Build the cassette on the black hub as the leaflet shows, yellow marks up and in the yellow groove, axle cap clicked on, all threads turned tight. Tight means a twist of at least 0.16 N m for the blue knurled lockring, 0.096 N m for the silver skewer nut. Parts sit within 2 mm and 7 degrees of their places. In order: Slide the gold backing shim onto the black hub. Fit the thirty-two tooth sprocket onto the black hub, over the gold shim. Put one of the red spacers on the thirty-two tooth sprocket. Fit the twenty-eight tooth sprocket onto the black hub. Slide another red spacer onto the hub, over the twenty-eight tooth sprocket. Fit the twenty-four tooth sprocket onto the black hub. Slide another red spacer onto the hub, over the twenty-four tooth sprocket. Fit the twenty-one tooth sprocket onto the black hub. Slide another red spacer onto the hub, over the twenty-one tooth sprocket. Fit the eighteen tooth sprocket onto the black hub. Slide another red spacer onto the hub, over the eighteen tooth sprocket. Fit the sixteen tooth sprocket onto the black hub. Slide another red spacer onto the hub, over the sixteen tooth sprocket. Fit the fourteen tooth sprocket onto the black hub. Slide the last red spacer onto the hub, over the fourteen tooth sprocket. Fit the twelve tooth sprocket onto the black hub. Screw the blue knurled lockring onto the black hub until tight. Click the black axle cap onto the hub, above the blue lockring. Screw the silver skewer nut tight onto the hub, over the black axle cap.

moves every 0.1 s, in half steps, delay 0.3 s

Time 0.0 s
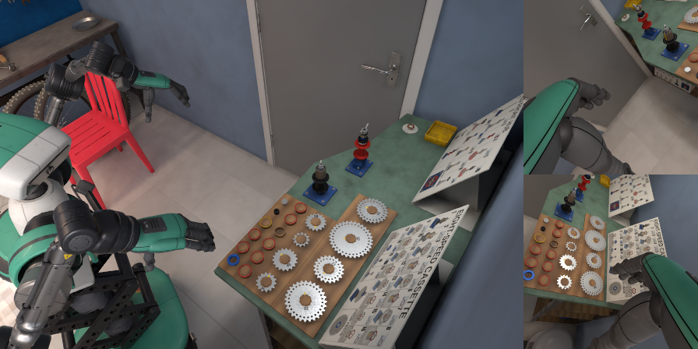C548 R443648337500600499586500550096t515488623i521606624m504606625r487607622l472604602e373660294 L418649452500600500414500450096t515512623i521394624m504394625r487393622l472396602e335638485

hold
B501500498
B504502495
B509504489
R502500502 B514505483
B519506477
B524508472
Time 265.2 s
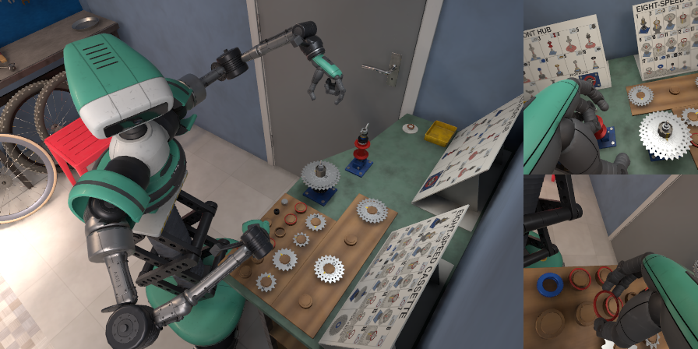C548 R470727384501600501482499598036t515522624i524572625m506573625r490543556l478542551e408694318 L534673480481591462412502547040t516491617i515415618m506457575r491460566l479461560e456671545

R500458500e496466510 L500460500e499464492
R500458500e496466510 L500458500e500464490
R500458500e496466510 L500458500e502464490
R500458500e496466510 L502460498e502464490
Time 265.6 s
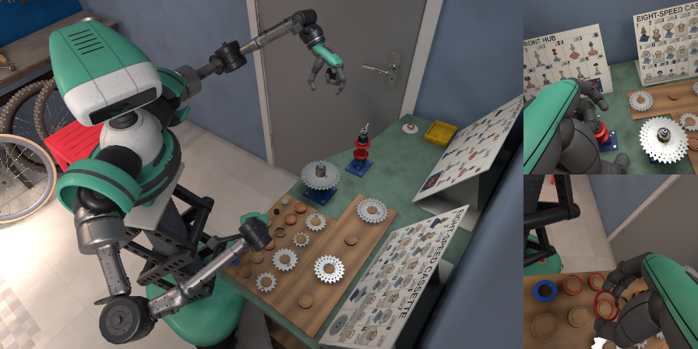C548 R471720384501600501482499598035t515522624i524572625m506573625r490543556l478542551e408687320 L534665480481591462412502547040t516491617i515415618m506457575r491460566l479461560e456663543

R500458500e498466510 L500460500e502464490
R500460500e498466510 L500458500e502466490
R500460500e498466510 L502460500e502466488
R500460500e498466510 L502460500e502468488
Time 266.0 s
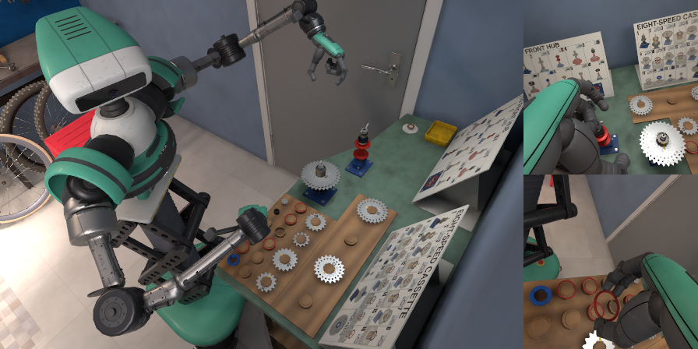C548 R471710383501600501483499598035t515522624i524572625m506573625r490543556l478542551e407680323 L534655480481591462412501547040t516491617i515415618m506457575r491460566l479461560e456655541

R500462500e498468512 L500462500e502470488
R500472500e496472512 L500474500502500500500e499474492
R500484500500500502500e496486510 L500486498e502488490
Re501500506 Le503502492
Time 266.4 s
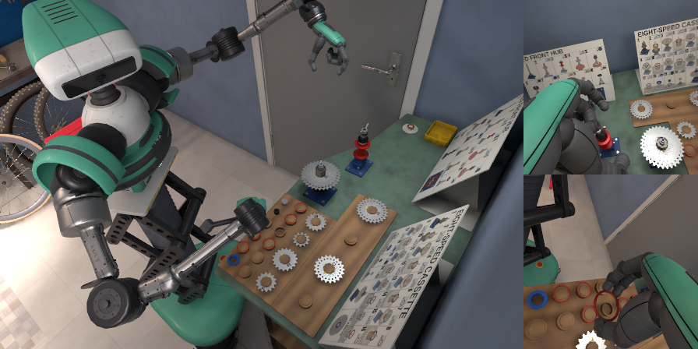C548 R471701383501600501482499598035t515522624i524572625m506573625r490543556l478542551e407673325 L534646480481590462412501547040t516491617i515415618m506457575r491460566l479461560e457648539

L502502500
hold
R500496500
hold
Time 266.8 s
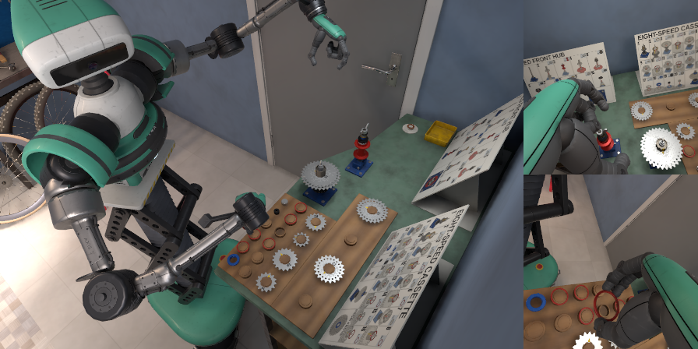C548 R471698384500600501482499598035t515522624i524572625m506573625r490543556l478542551e406670327 L534643480481591463412501547040t516491617i515415618m506457575r491460566l479461560e457646537

B501502499
B505510498
B512523495
R507498507500500500500t502510498m500494498 B518535492
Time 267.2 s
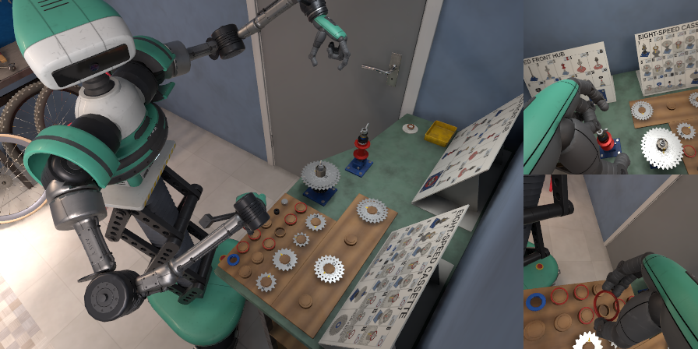C548 R471698383500600501482499598035t515522624i524572625m506573625r490543556l478542551e406670327 L535643480481591463412501547040t516491617i515415618m506457575r491460566l479461560e457646537

B524545489
R508500512 B527552488
B530556486
B530556486
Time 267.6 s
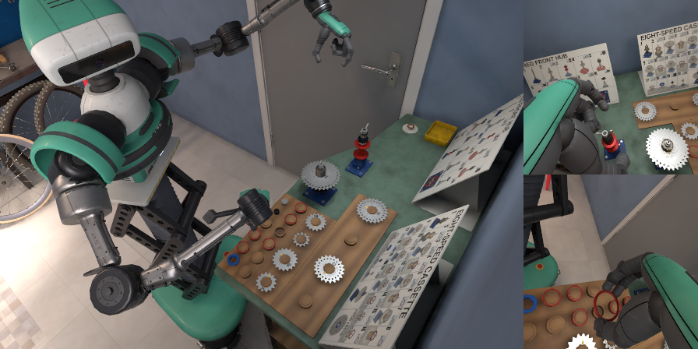C548 R475698388500600502484498599035t515522624i524572625m506573625r490543556l478542551e411670333 L539642483481591464413501549040t516491617i515415618m506457575r491460566l479461560e465646543

B529554487
B525548488
R498498498 B521540490
Rt499511498 B516529493
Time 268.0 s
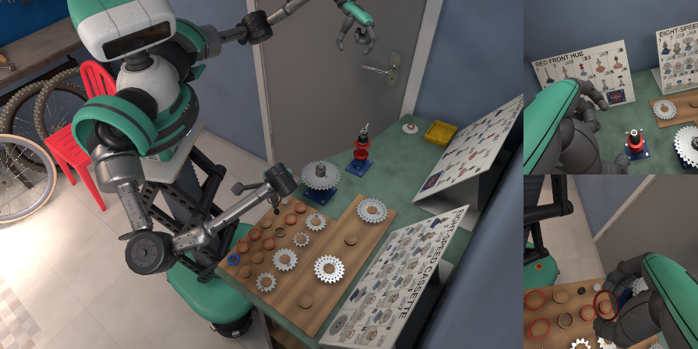C548 R490698406500600501487499599035t516522624i524572625m506573625r490543556l478542551e423670352 L559643499479591464414501552040t516491617i515415618m506457575r491460566l479461560e485646559

B509517496
hold
hold
hold
